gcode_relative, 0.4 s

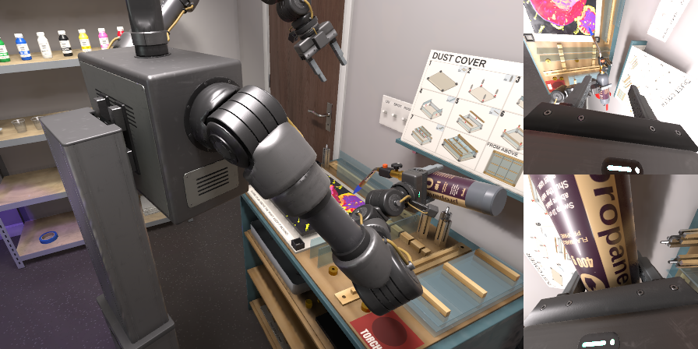R 675 -351 1099, 98 -20 0, -3 -17 -98, 73. L 579 -30 1383, 41 -38 -83, 80 -29 53, 66. Base. Camera -233 -652 1588, 57 67 -48, 75 -66 -3

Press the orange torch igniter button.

T1 G91 G1 X-16.9 Y-54.6 Z2.4 A-0.3 B-0.2 C-0.4 S63.5
